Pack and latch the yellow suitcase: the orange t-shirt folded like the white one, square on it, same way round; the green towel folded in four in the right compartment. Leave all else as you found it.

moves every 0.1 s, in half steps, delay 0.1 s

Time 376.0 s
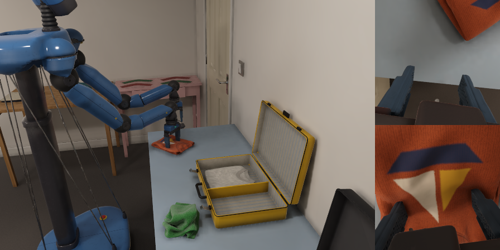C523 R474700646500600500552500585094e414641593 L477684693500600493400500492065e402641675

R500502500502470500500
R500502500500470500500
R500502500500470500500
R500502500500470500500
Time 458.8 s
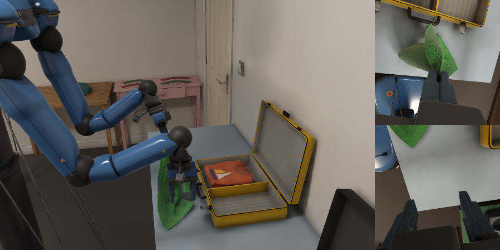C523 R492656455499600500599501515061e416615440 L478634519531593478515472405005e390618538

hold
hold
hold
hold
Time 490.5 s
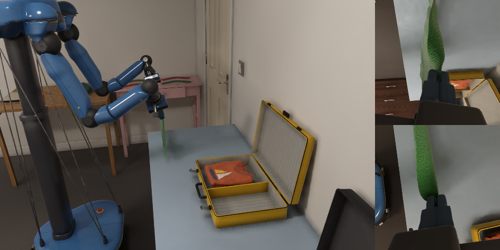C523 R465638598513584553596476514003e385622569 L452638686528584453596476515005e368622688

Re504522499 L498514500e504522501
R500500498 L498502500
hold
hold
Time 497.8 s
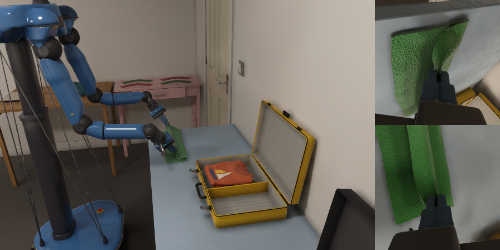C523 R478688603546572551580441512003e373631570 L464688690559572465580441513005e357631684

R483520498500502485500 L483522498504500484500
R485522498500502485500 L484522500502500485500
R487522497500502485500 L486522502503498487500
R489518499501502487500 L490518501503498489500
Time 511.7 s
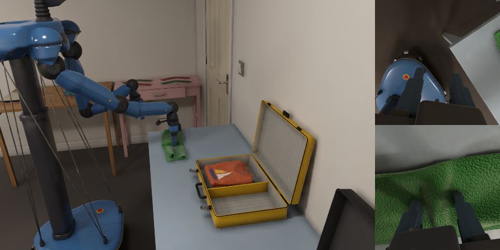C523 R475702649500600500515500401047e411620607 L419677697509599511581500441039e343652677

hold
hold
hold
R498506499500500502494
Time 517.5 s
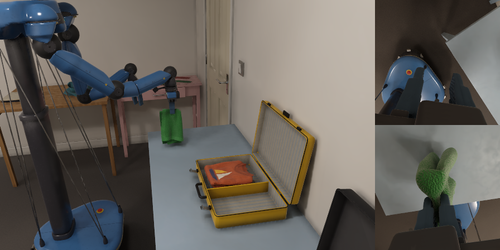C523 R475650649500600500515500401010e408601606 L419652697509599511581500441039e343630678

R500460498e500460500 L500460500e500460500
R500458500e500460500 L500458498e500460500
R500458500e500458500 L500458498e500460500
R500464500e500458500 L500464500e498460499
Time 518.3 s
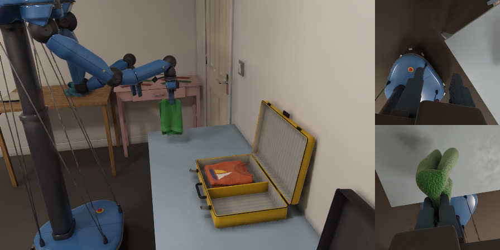C523 R475637649500600500515500401010e409585606 L419639697509599511581500441039e342614677

hold
hold
hold
R498498499
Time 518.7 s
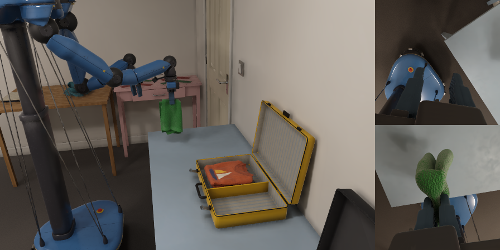C523 R476637649500600500515500401010e408585606 L419639697509599511581500441039e343614677

hold
hold
R500498500 L500500500
hold
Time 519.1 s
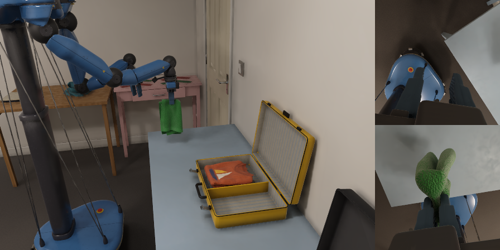C523 R475637648500600500515500401010e408585605 L419639697509599511581500441039e343614677

hold
hold
hold
hold
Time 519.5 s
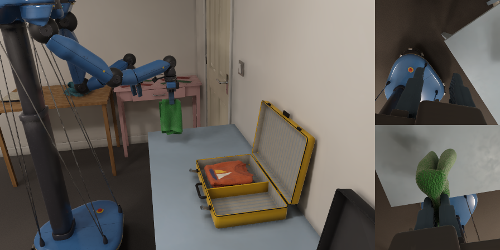C523 R475637648500600500515500401010e408585606 L419639697509599511581500441039e343614677

hold
hold
hold
hold
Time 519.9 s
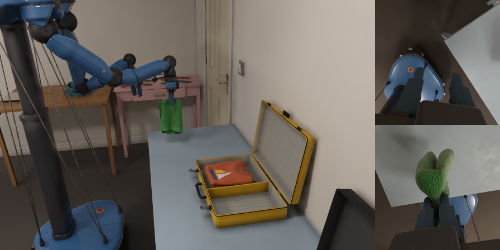C523 R475637648500600500515500401010e408585606 L419639697509599511581500441039e343614677

hold
hold
hold
hold
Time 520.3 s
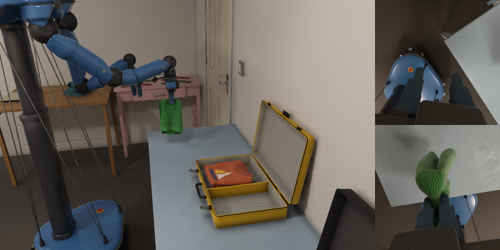C523 R475637648500600500515500401010e408585606 L419639697509599511581500441039e343614677

hold
hold
hold
hold
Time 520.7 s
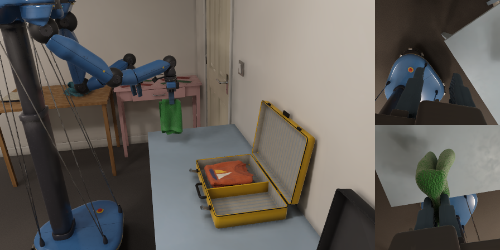C523 R475637648500600500515500401010e408585606 L419639697509599511581500441039e343614677

hold
hold
hold
R501498496500494500500 L507494496501504498500
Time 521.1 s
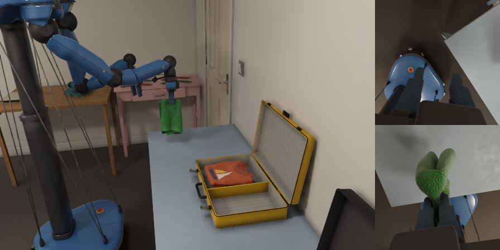C523 R475637648500600500515500401010e408585606 L419639697509599511581500441039e343614677

R504496493500486498500 L515488492503508495500
R505496488498480499500 L522482490503512495500
R507496486498476499500 L528478487503516495500
R508494483498472499500 L530476486502516493500
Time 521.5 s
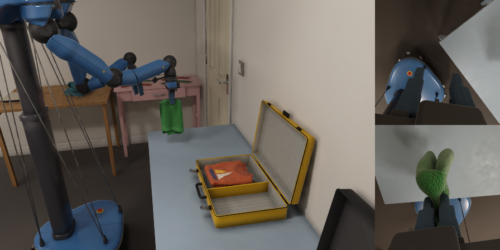C523 R476636647500600499527499404010e408585605 L423636695513598513576498435039e344614678

R508494483497472497500 L530476488504516491500
R509494485499472496500 L530476486504516491500
R509494485500472498500 L530476486504516493500
R508494483498472499500 L530476486504516493500
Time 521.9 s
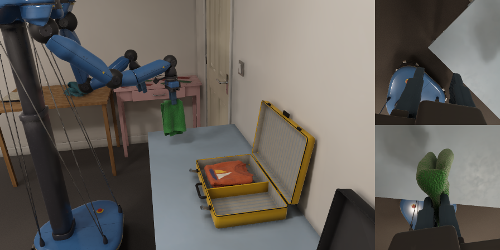C523 R478635643503600499546497411010e408586603 L430630692520597513568496426039e348613678

R508494483498472499500 L530478486502516493500
R509496485500472498500 L531476486502516493500
R509496485499472496500 L530476486504518493500
R506494484497472497500 L530476486504518491500
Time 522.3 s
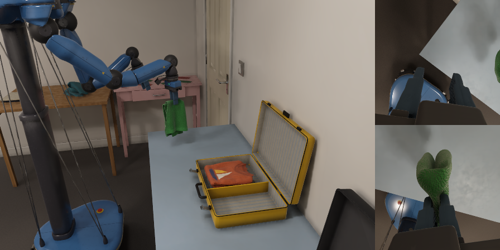C523 R480634640504600498564496423010e409587602 L437625689527595513557495418039e353612677

R506494484498474499500 L530476486502516491500
R508494483498474499500 L530476486502516493500
R509494485497472497500 L530476486504516493500
R509496485499472496500 L530478486504516493500
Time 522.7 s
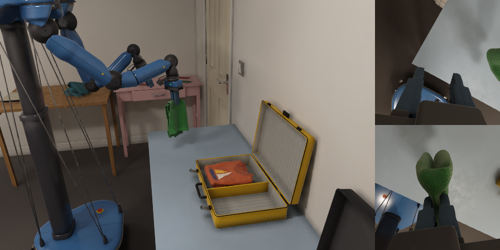C523 R482633636507600498578493438010e409588600 L444620686534593511546494411039e358611677

R509496485500472498500 L530476486504516491500
R507494486498472499500 L530476486504516491500
R506492484498474499500 L530476486504516493500
R508494483498474499500 L530476486502516493500
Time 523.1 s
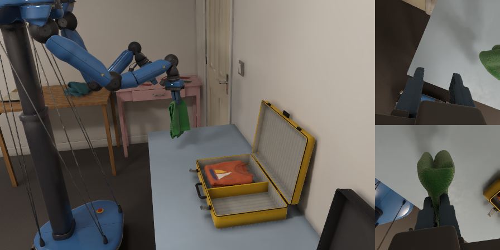C523 R484632633509600498589491456010e409588599 L450615683541591510534495406039e362610677

R509496485499472496500 L529476484502516493500
R507496486499472496500 L529476484504516493500
R507496486498472499500 L530476486504516491500
R509494485498472499500 L530474486504516491500
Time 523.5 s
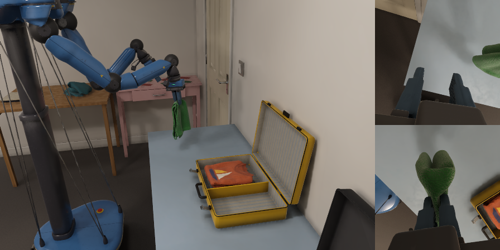C523 R486632630511599499596489475010e409589597 L457610680547588507522496403039e367609676

R509494485499472496500 L528476487502516493500
R507494486499474496500 L527476485502516493500
R507494486498474499500 L529476484504516491500
R508494483498472499500 L529476484504518491500
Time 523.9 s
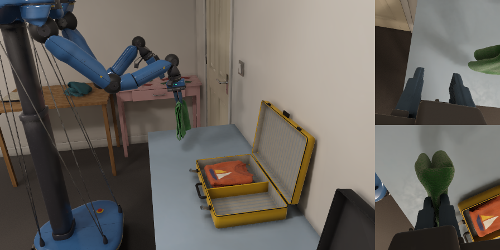C523 R488630626513599500599487495010e409590595 L464604677553585503509498400039e372607676

R509494485500472498500 L528476487502516493500
R505496488500478498500 L522480490503512495500
R502498493498486499500 L515486492503508495500
R501498498
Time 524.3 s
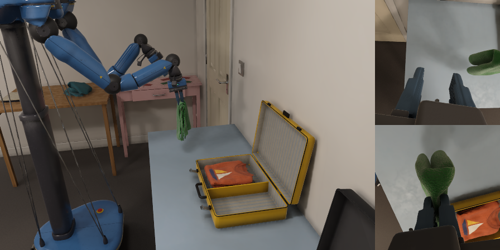C523 R489630623513599502598486513010e409590593 L469600674557582499498500400039e376605676

L500498500
R498498500500498500500
hold
hold
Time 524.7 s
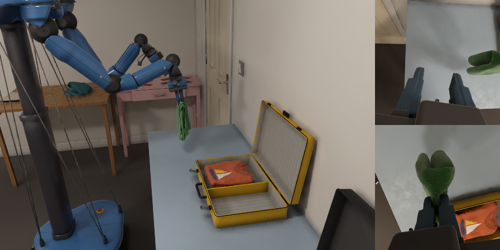C523 R489630623514599502598486515010e409590593 L470599674558582499498500400039e376605676

L500500498
hold
R500498498
L498498499
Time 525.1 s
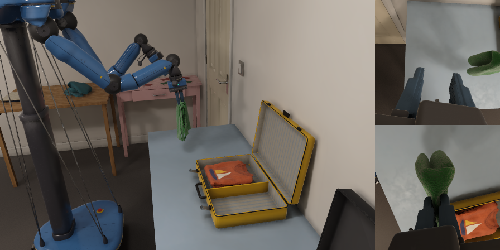C523 R489630623513599502598486515010e409590593 L470600674558582499498500400039e376605676

hold
R498498500
hold
hold
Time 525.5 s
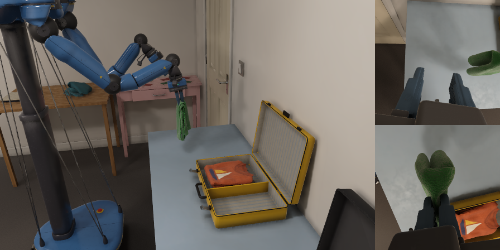C523 R489629623513599502598486515010e409590593 L470599674558582499498500400039e376605675

hold
B501499500
B502495500
B505488500
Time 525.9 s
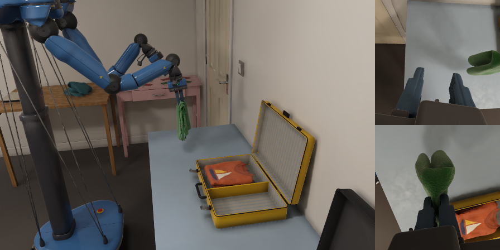C523 R489629623514599501598486515010e409590593 L470599673558582499498500400039e376605675

B509481500
B512474500
B515468500
B517462500
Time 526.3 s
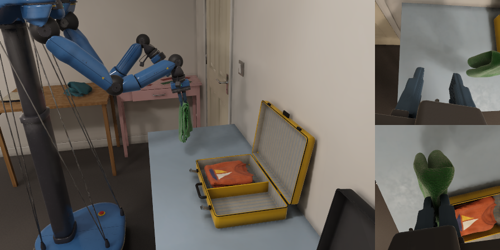C523 R495629615514599501598486515010e414590586 L475599665558582498498500400039e381605668

B519457501
B521453501
B524449500
B525445500
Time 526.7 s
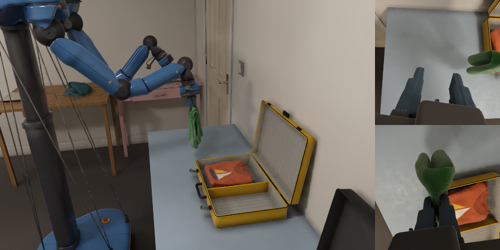C523 R507629596514599501598486515010e425590568 L487599647558582499498500400039e392605651

B526442500
B527440500
B529438500
B529436501
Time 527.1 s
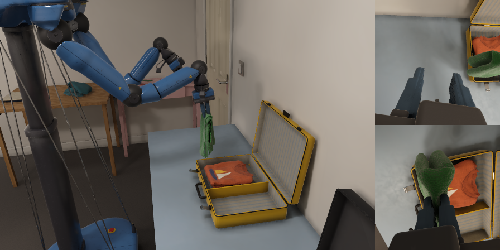C523 R523629572513599502598486515010e441590545 L503599622558582499498500400039e408605627

B529436501
B529437500
B528438500
B527440500
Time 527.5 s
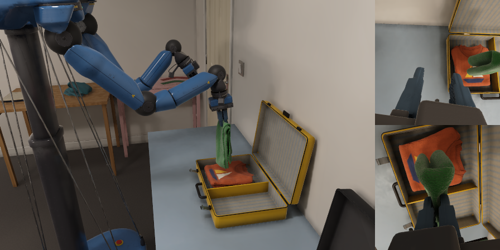C523 R540629546513599502598486515010e458590519 L520599596558582499498500400039e425605601

B526443501
B525446500
B523449500
B521454500
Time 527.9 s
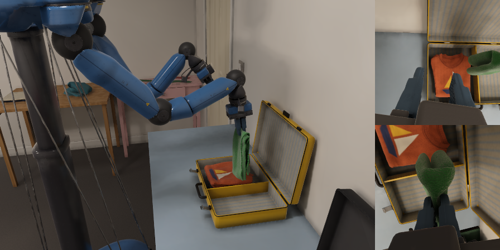C523 R555629523513599502598487515010e474590495 L536599573557582499498500400039e440605578

B519459501
B516464500
B514469500
B511476500
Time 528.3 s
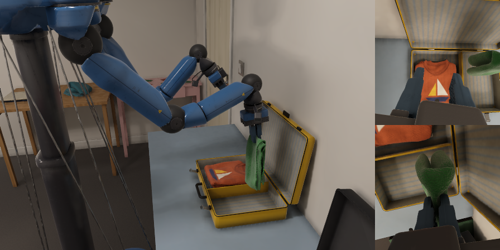C523 R566630506513599502598487515010e485590478 L546600557557582499498500400039e452605560

B508483500
B505489500
hold
hold
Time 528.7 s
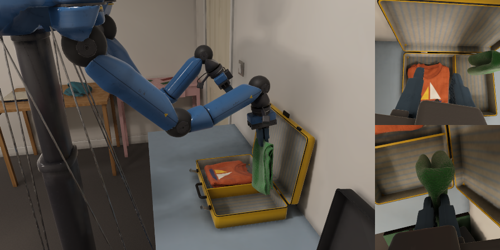C523 R570630500513599502598487515010e490590470 L551599550557582499498500400039e457605552

hold
hold
hold
hold
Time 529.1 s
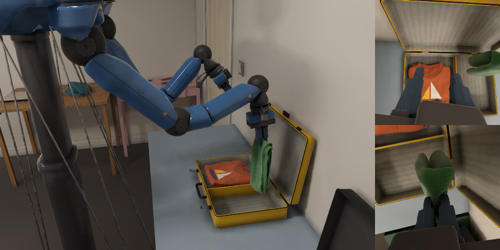C523 R569629501514599501598486515010e490590470 L550599552558582499498500400039e457605553

hold
hold
hold
hold
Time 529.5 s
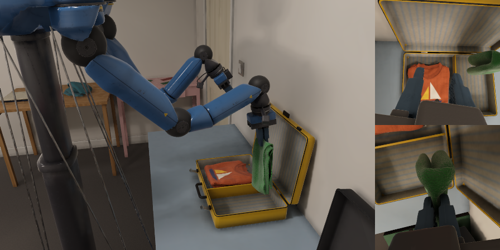C523 R570629500513599502598486515010e490590470 L550599551557582499498500400039e457605552

hold
hold
hold
hold
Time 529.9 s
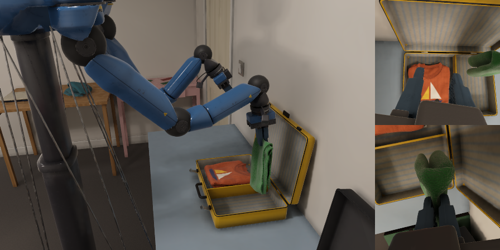C523 R570629501514599502598486515010e490590470 L550599551558582499498500400039e457605552

hold
hold
hold
hold
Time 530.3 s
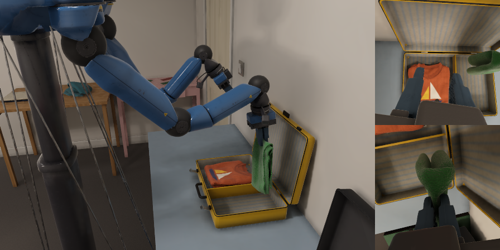C523 R570629501513599502598486515010e490590470 L550599551558582499498500400039e457605552

hold
hold
hold
hold
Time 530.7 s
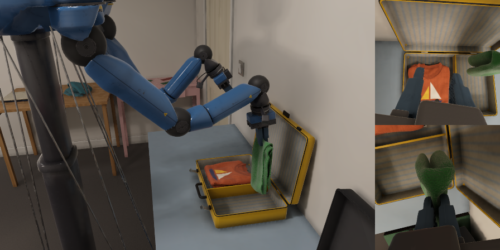C523 R570629501513599502598486515010e490590470 L550599551558582499498500400039e457605552

hold
hold
hold
hold
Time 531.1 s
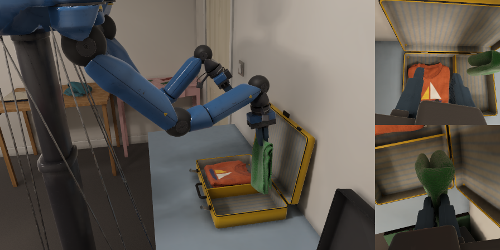C523 R570629501513599502598486515010e490590470 L550599551558582499498500400039e457605552

hold
hold
R500508502
R501520504
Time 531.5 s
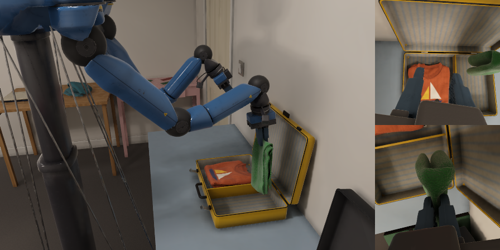C523 R570630501514599502598486515010e490590470 L550599551558582499498500400039e457605552

R501532506501498498500
R501538506
R503542505501500498500
R507540504
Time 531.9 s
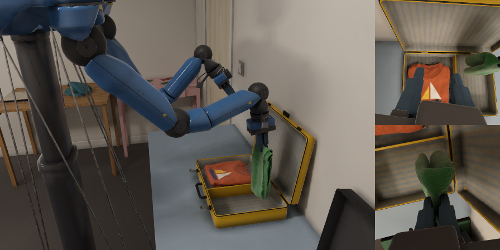C523 R570637502514599502598485515010e489591470 L550599551558582499498500400039e457605552

R509540502501498496500
R511540501
R511540501501500496500
R513536503501500496500
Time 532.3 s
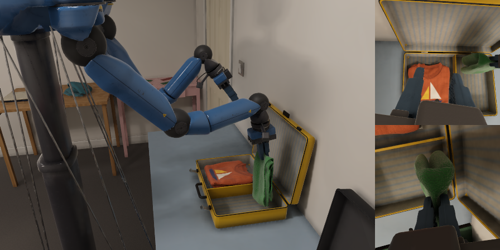C523 R573647503516599503597483515010e489591470 L550599551558582499498500400039e457605552

R511528501
R509518502499498496500
R506508500
hold
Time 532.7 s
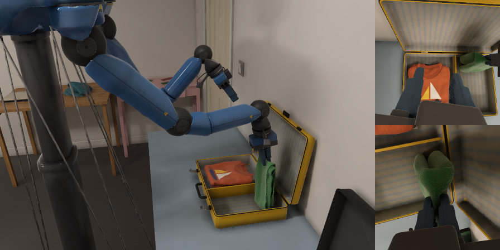C523 R575653503518598503597481516010e490590470 L550599551558582499498500400039e457605552

hold
hold
R498498500500500500500
hold
